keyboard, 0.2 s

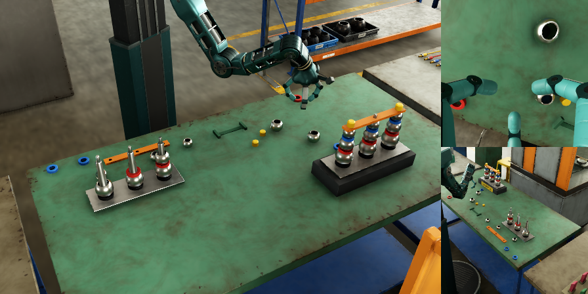R 290 889 1392, 0 100 0, -90 0 -43, 52, tips 0 -34 139, 30 17 139, -29 17 139. Base. Camera 1806, 0 62 79, 100 0 0

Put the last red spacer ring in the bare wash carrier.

> d11 f10 w45 q6
